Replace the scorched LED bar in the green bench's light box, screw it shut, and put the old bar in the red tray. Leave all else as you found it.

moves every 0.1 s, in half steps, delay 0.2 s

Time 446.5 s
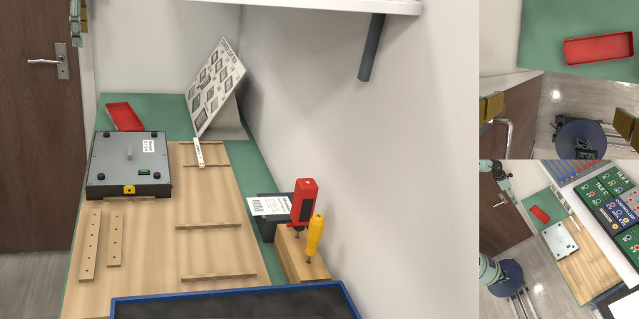C530 R370616651500600500519500402176e294461593

hold
B500496500
B500486500
B500471500
B500458500
B500448500
B500443500
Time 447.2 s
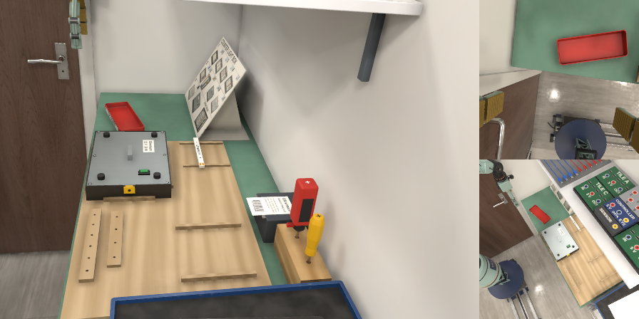C530 R372616641500600499519499402176e296461584

B500443501
B500446501
B500454500
B500465500
B500478500
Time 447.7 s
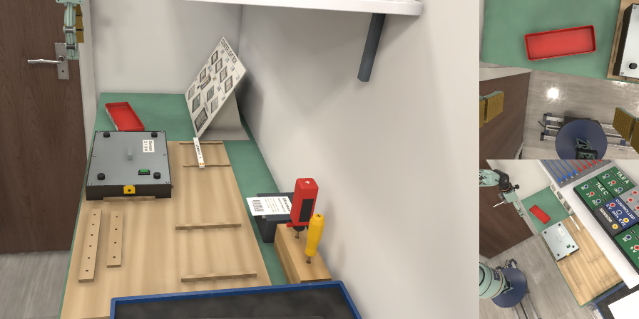C530 R377615613500600500519500402176e301461556

hold
hold
hold
hold
hold
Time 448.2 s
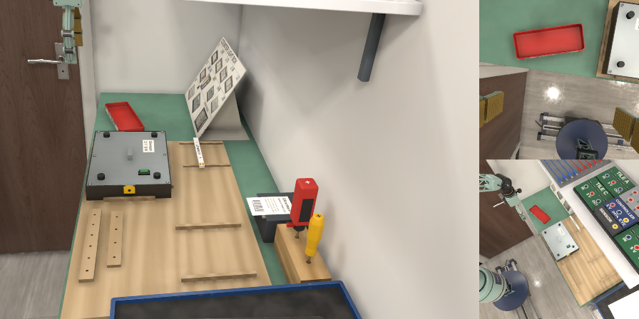C530 R378616608500600500519500402176e302461550

hold
R500502500
R500510500e500510500
R500524500e500524500
R500540500e500538500
R500550500e503544502
R500554500e503546502
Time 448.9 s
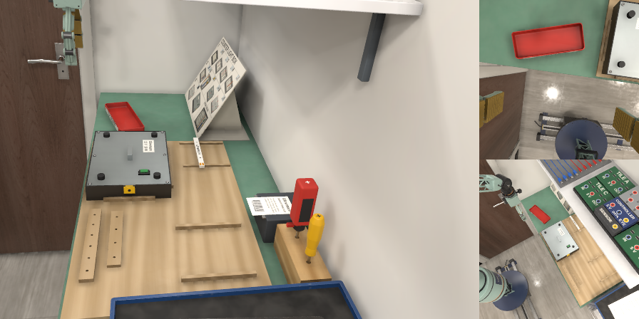C530 R378619608500600500519500402176e302465550

R500546500e500544500
R500544500e500544500
R500542500e498542499
R500544500e500542500
R500540500e498542499
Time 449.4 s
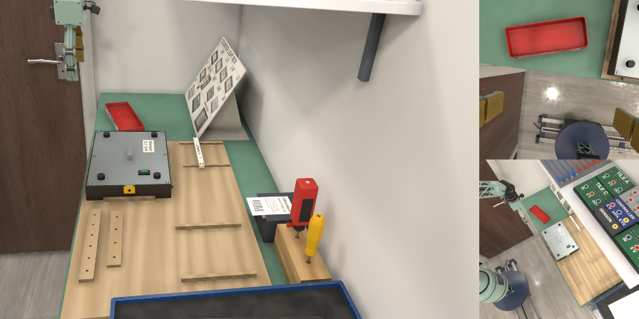C530 R378632608500600500519500402176e303477551

R500540500e498542499
R500542500e498542499
R500538500e498542499
R500528500e494538494
hold
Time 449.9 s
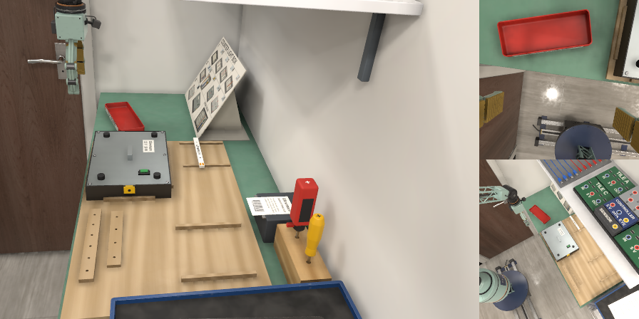C530 R378643608500600500519500402176e303488551

R500502500
hold
hold
hold
R515500478501500498460
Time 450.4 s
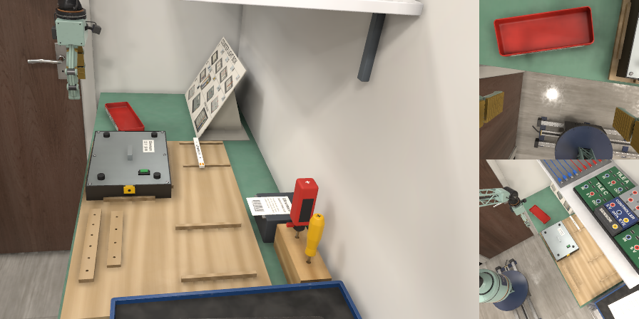C530 R378645608500600500519500402176e302491550

R533498454502500497460
R550494427500500496460
R559494416501500494460
R564494408499500493460
R564492403500500491460
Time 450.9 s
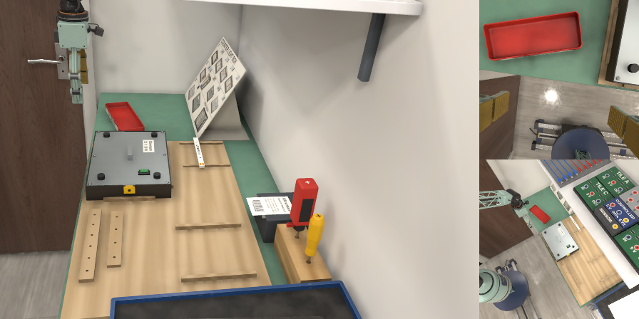C530 R386645597502600501519500402149e304490544

R568492405499500490460
R568492405499502490460
R568494405498502492460
R566494404498500492460
R569494403497500489460
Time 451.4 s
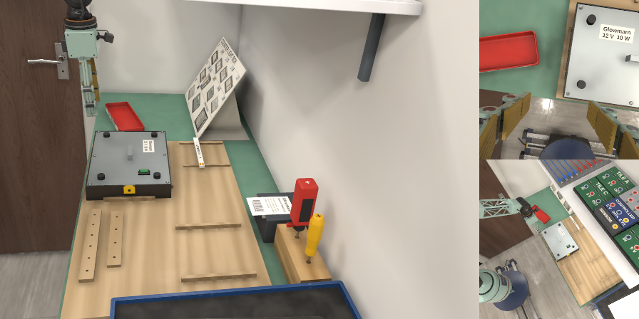C530 R403643573508600503519502402087e308489532

R569494403497500489500
R566492404499500490500
R568494405499502490500
R568492405497502489500
R568492405496500491500
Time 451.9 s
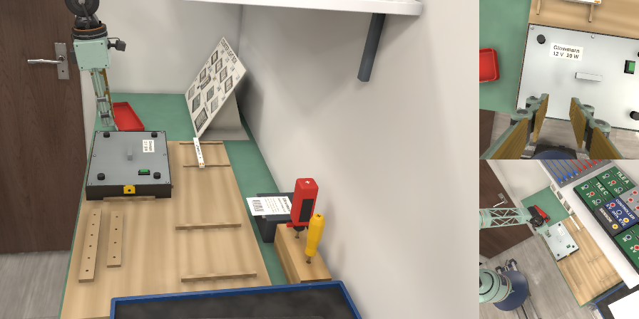C530 R420641548514599505519502402040e314491521

R568492405498500492500
R569494403499502490500
R569494403497502489500
R566494404497500489500
R568494405499500490500
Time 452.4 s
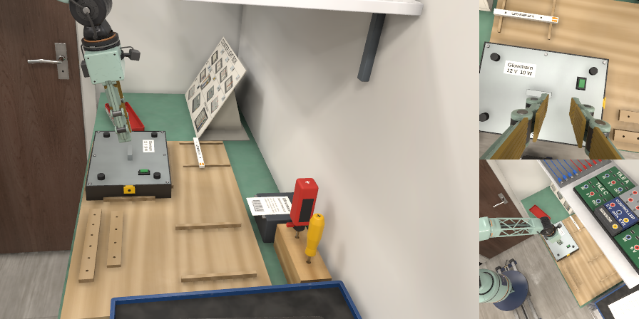C530 R438639523520598506519502402040e322494511

R569494403499502490500
R568492405499502490500
R568494405499500490500
R567492402499500490500
R569494403497502489500
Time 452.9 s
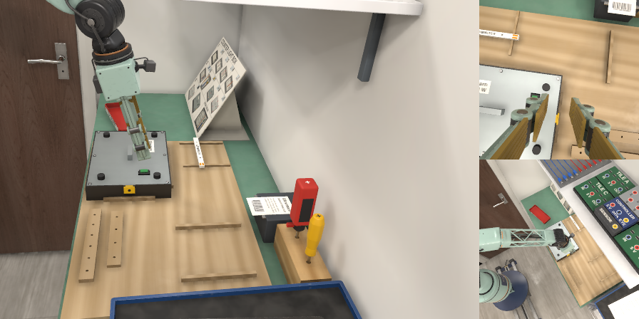C530 R455637498525596507519502402040e331499499

R569494406497502489500
R568494405500502488500
R568494405500500488500
R563494409499500490500
R551496430498502492500
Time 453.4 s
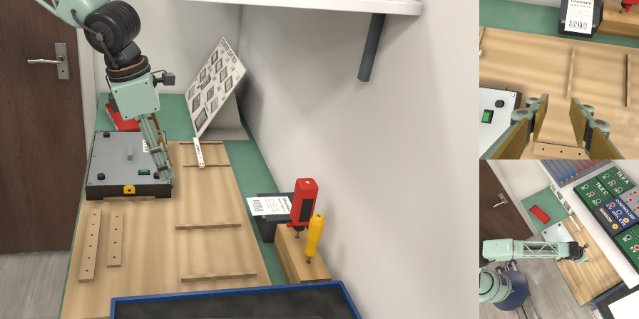C530 R472635473531595507519501402040e341508486

R536498454499502493500
R525498468
R521498471497500494500
R514498483
hold
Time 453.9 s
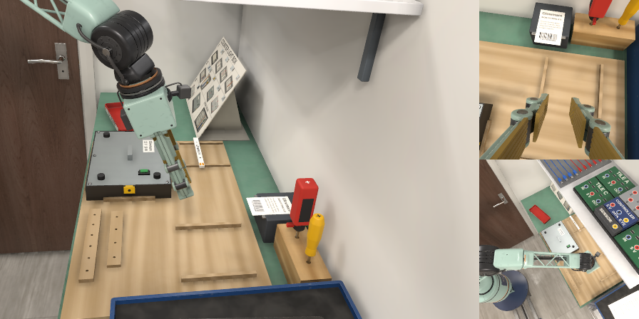C530 R483635458535593508519501402040e347513479

hold
hold
hold
hold
R531508494501500494500
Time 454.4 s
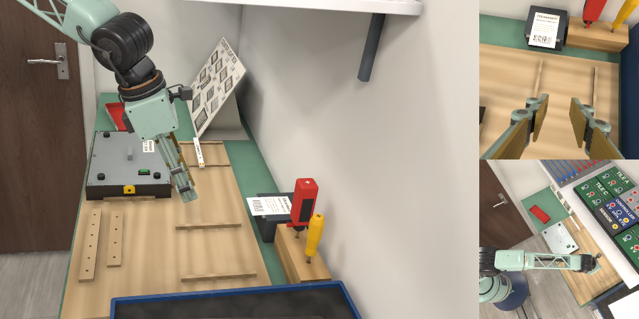C530 R484634456537593507519500402040e347513479

R561516491503500486500
R584528486505500482500
R590528484505500480500
R597528484504502477500
R596530485503502474500
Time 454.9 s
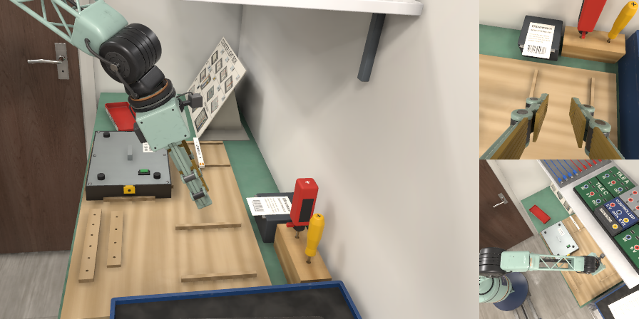C530 R497638454544589509519500402040e355521476

R593524486503500474500
R587524485505500475500
R570520489503500479500
R551514492503502483500
R529506498
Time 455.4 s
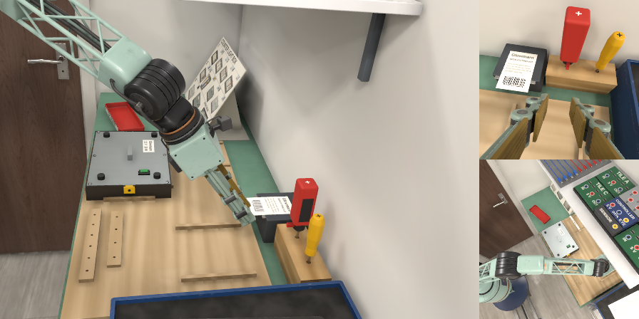C530 R520645450558581512519501402040e366535471

R512502500499500493500
hold
hold
hold
hold
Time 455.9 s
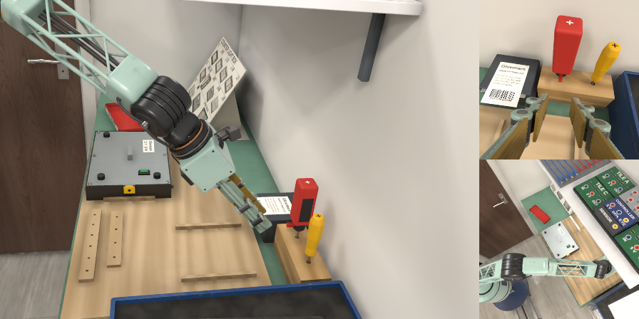C530 R525646450563577512519500402040e367536471

hold
R499502502
hold
hold
hold
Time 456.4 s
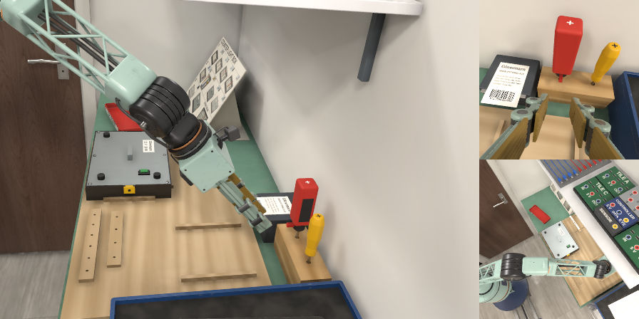C530 R525646450563577512519500402040e367536471

R528512507500500500480
R555526513
R567538515
R559526510
R535512506
R515506502
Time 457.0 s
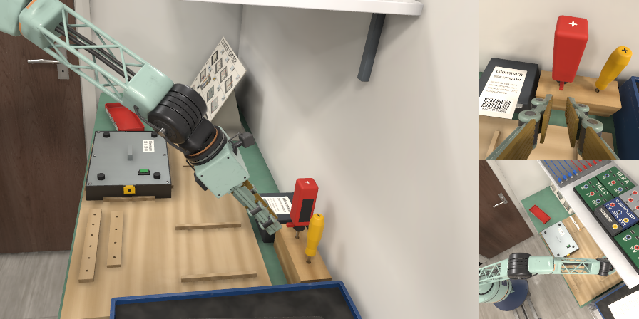C530 R535651452562577512519500402020e376548471

hold
hold
R500502500501500498480
hold
hold
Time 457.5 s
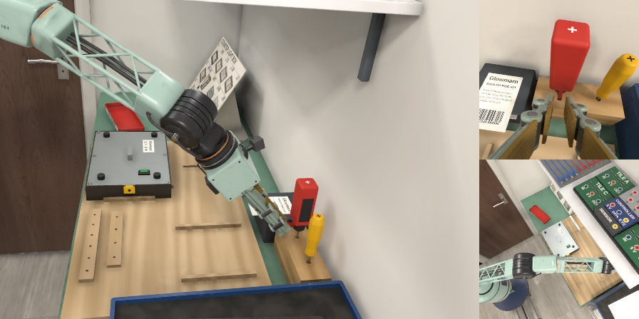C530 R538653453563577512519500402020e377549471

hold
hold
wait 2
R500504500
R502508501
R506508501
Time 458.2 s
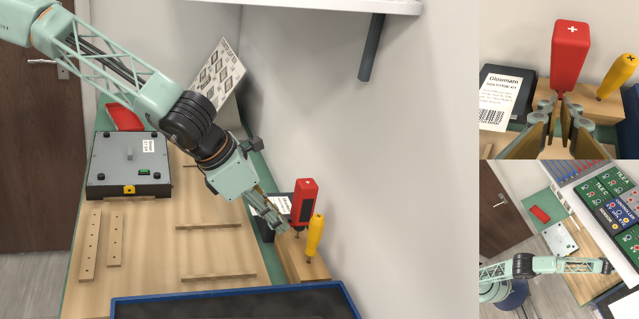C530 R538653453563576512519500402007e377549471

R510508503
R514508503
R514508503
R510504503
R503500502
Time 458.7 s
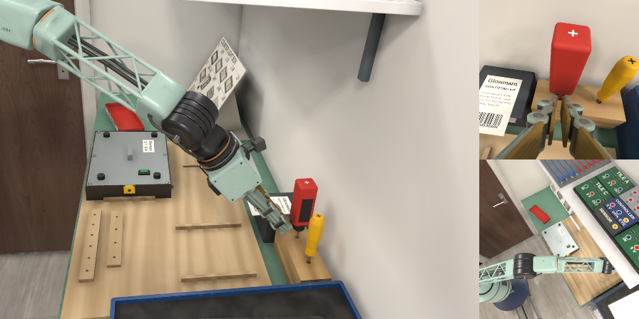C530 R541653453564576512519500402007e378551471

hold
hold
R502500501500500500540
R502500501500500500540
R502500501500500500540
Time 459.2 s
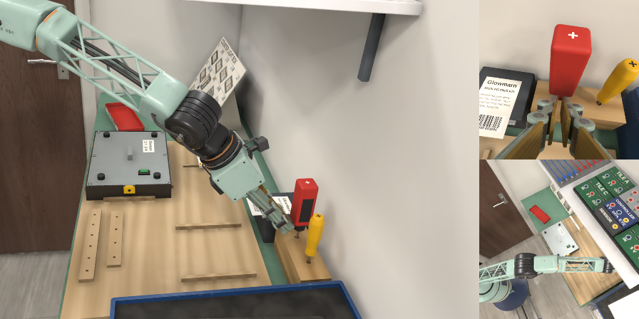C530 R541653453563577512519500402007e379551472

R500500500500500500540
R500500500500500500537
hold
hold
hold
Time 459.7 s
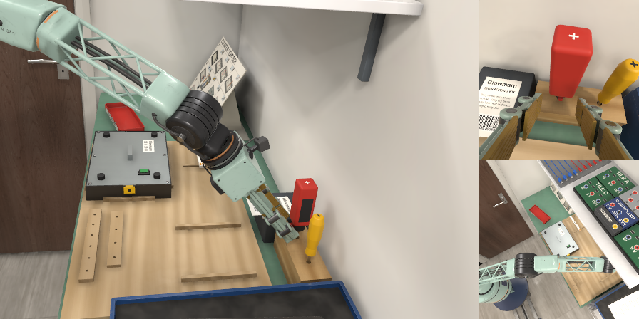C530 R541653453563577512519500402069e379552472

R509488500
R525470505
R535458508
R537458507
R528468504
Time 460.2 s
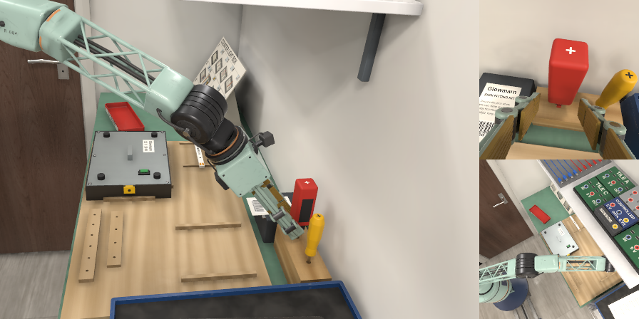C530 R545647454563577512519500402070e381554472

R515484502
hold
hold
hold
hold
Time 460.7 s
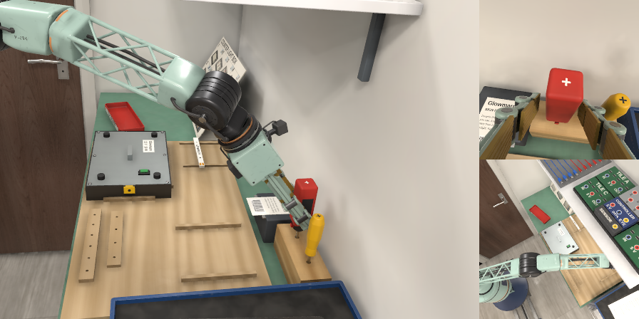C530 R549644455563577512519500402070e383558473

R500500500501500498460
R500500500500500500460
R500500500500500500460
R500500500500500500460
R500500500500500500460
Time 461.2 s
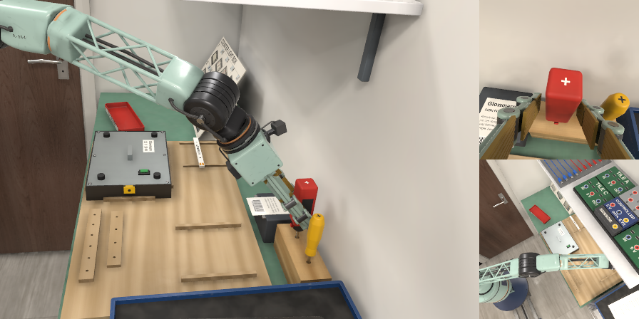C530 R549643455563577512519500402052e383557473

R500500500500500500460
R500496500500500500490
R500480500500500500490
R500458500500500500490
R500436500
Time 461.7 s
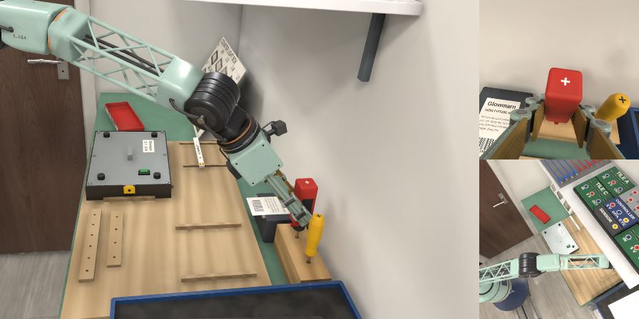C530 R549643455563577512519500402041e383557473

R498426499
R500434500
R497446501
R494466503
R482476508
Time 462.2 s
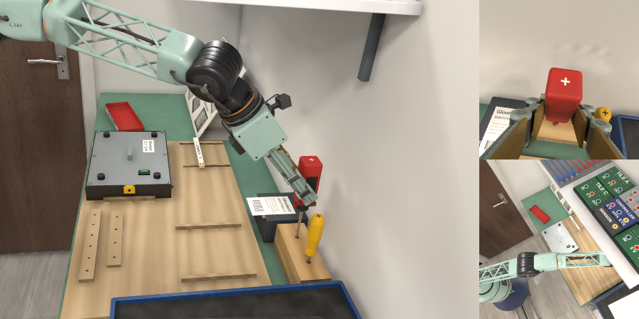C530 R549627455563577512519500402041e381554473

R464486519501496498500
R446494531500490500500
R423498546499486502500
R407498558500482504500
R398498562502482505500
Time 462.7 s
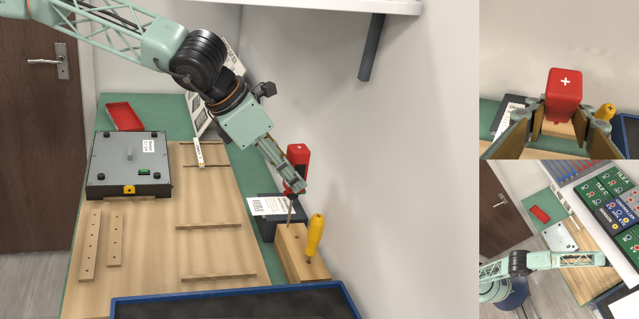C530 R538624461564575515524499403041e371539476

R399498565501480507500
R401500566501478507500
R401500566501478507500
R402500564503478506500
R402500564503478506500
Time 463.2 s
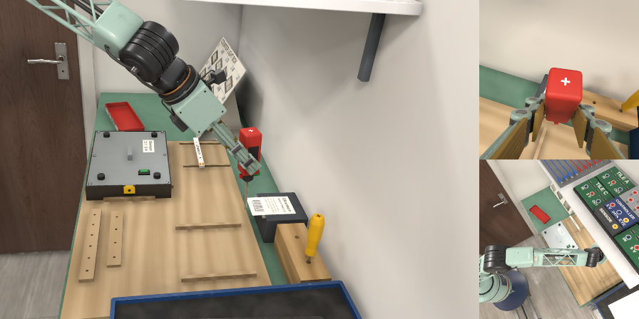C530 R512625477561575524539498408041e353518482

R403498565502478505500
R401498566502478505500
R401500566502478505500
R403500565502478505500
R407500562502478505500
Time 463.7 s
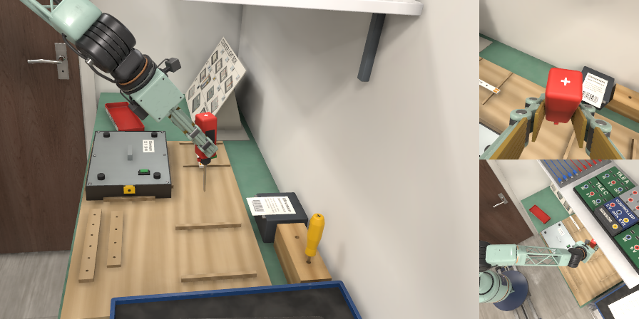C530 R485625494556575534553498415041e337504487

R416498556502480505500
R437498542502484505500
R461500528502488505500
R482500515
hold
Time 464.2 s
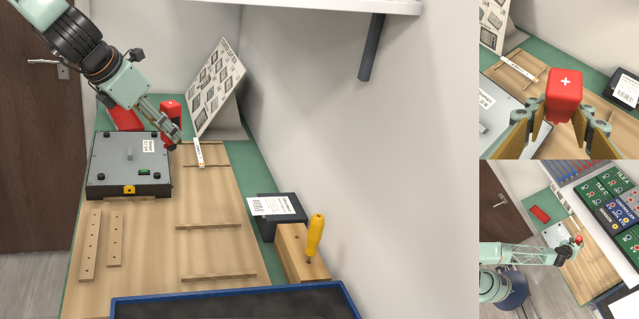C530 R466625506550576541564499423041e326497491

hold
hold
hold
hold
hold
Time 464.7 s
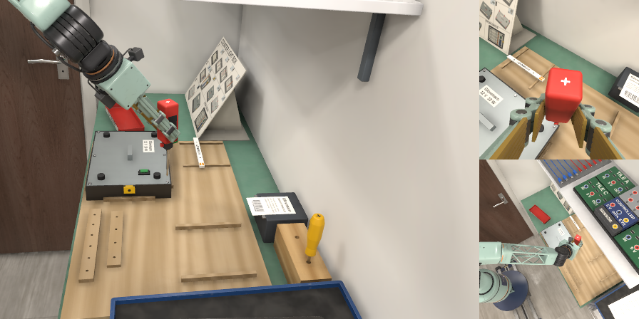C530 R466625507549577542565500424041e327497491

R500496500
hold
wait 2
R501516498
R501532498
R503534499
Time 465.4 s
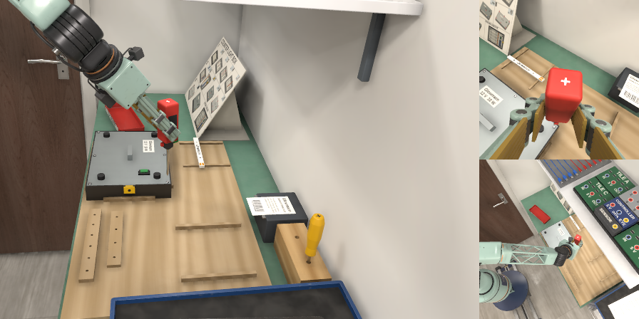C530 R466625507549577542565500424041e327497491

R498520499
R498512499497500501500
R500516500496500502500
hold
hold
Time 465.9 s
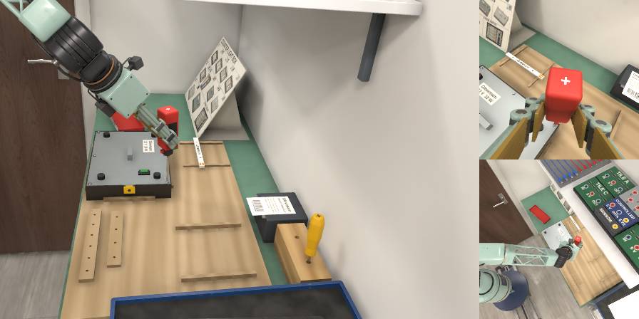C530 R466630506549576542565500424041e329499490

hold
hold
hold
hold
hold
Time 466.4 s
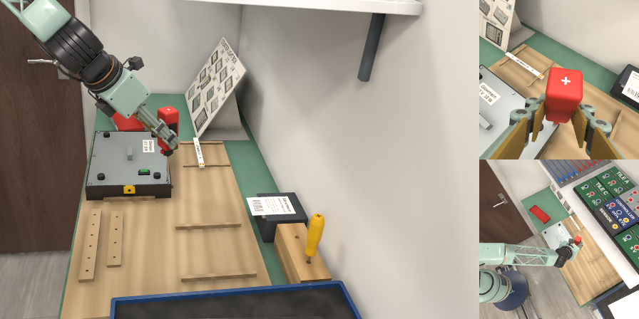C530 R466630506549576542565500424041e329499490

hold
hold
hold
hold
R500514500
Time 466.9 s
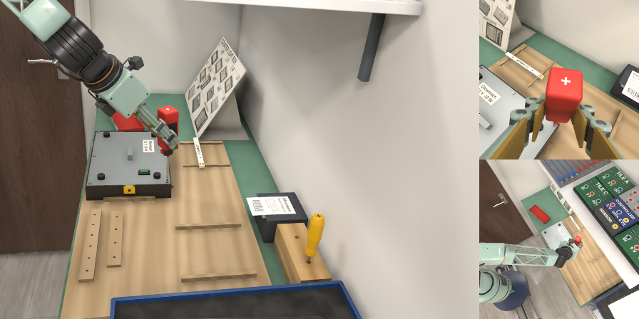C530 R466630506549576542565500424041e329499490

hold
hold
hold
hold
hold
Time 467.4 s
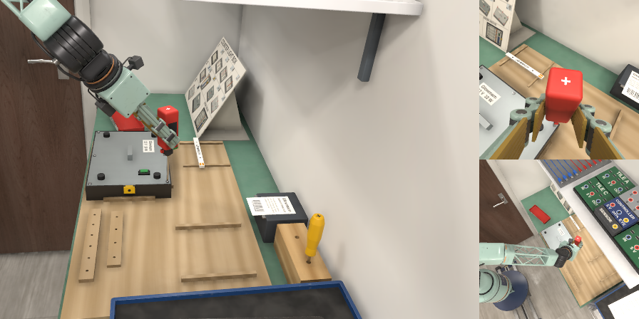C530 R466630506549576542565500424041e329499490

R502514501
hold
hold
R500514500496500502500
hold
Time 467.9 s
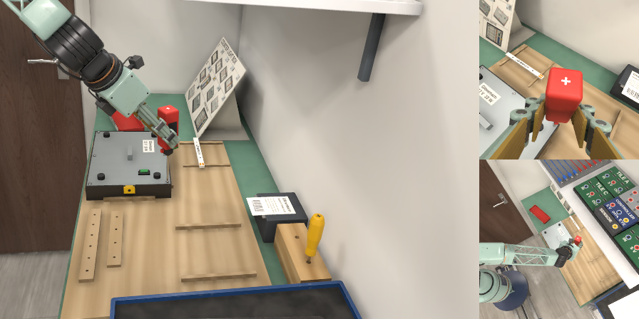C530 R466630506548577542565500424041e329499490

hold
hold
hold
hold
hold
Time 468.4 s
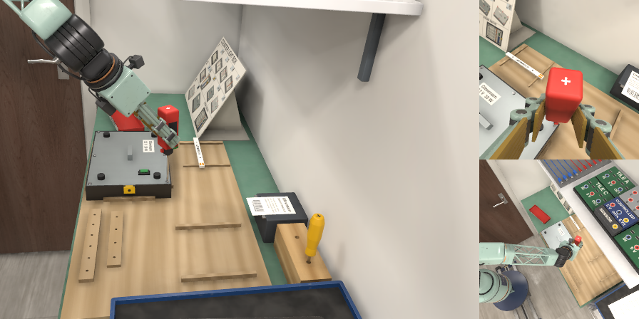C530 R466630506548577542565500424041e329499490

hold
R500510500
R500494500497500501500
R499476506500500500500
R494474531
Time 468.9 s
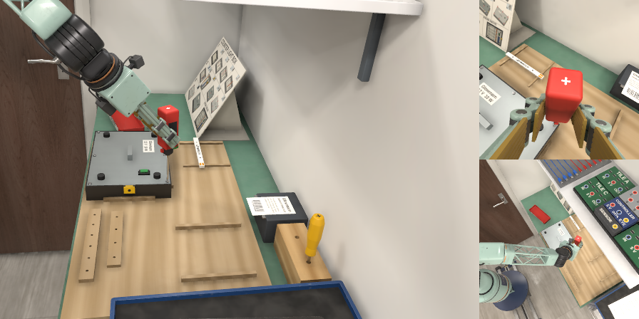C530 R466630506548577542565500424041e329499490

R489484560
R485498591
R479498605498500499500
R477498613497500501500
R478498612499500502500
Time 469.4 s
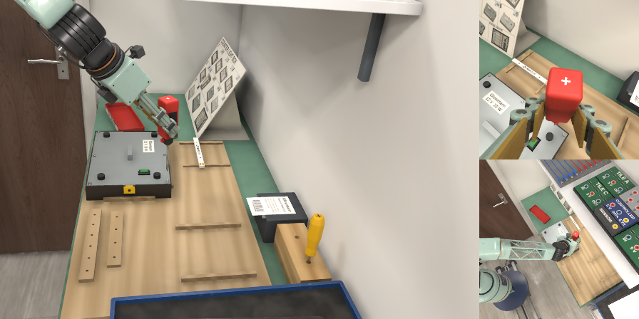C530 R463626520549577542565500424041e324495499

R482498593
R488498567
R495498534
R497498510
hold
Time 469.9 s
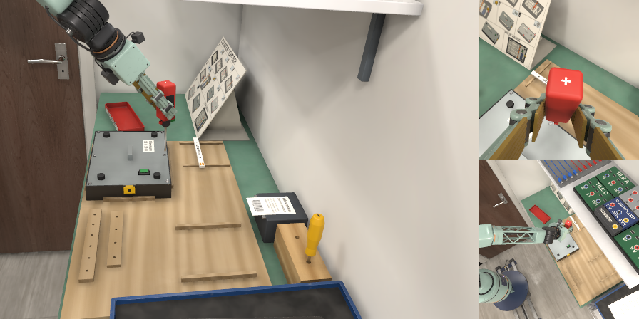C530 R459626544549578540564499424041e321493509

R498500499502500501500
hold
hold
R502510497
R502522497
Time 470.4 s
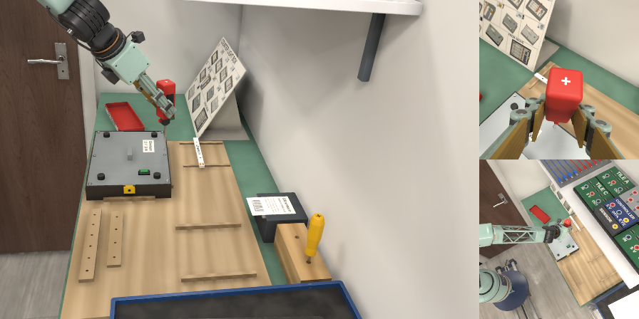C530 R459626545548578541565500424041e321493508

R502524497
R501516498500500500500
R499512497497500501500
R500516500495500504500
R500516500
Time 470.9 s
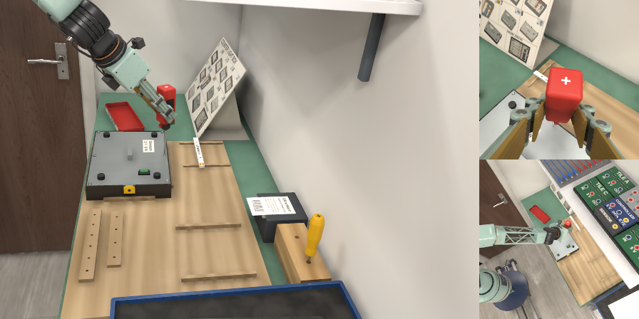C530 R459630544548577541565500424041e324495508

hold
hold
hold
hold
hold
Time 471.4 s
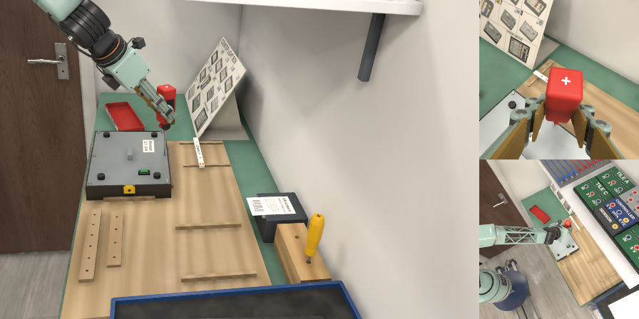C530 R459630544548578541565500424041e324495508

R500516500
R500514500
hold
hold
hold
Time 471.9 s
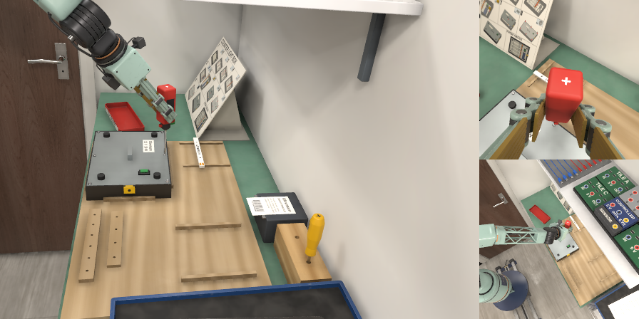C530 R459630544548578541565501424041e324495508

hold
R500514500
hold
hold
hold
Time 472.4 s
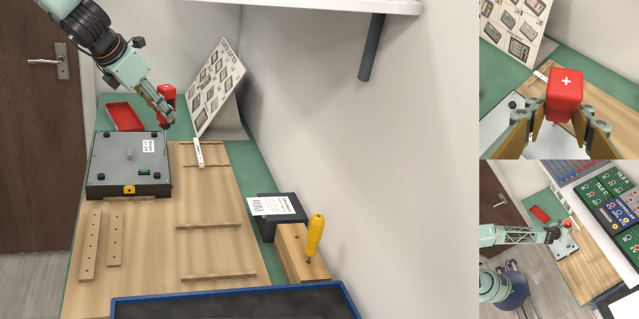C530 R459630544548578541565501424041e324495508

hold
hold
R498514499
hold
hold
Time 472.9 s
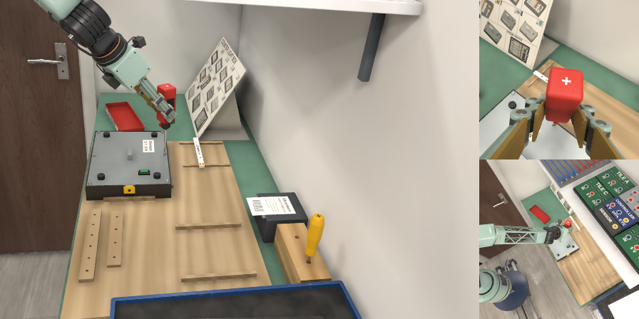C530 R459629544548578541565500424041e323494508

hold
hold
R500514500
hold
hold
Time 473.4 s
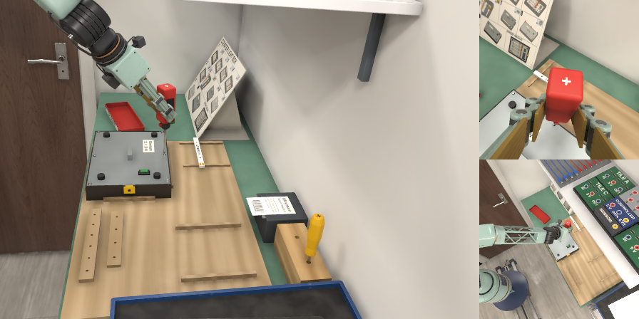C530 R459629544548578541565500424041e323494508

hold
hold
hold
R500510500
R500492500497500501500
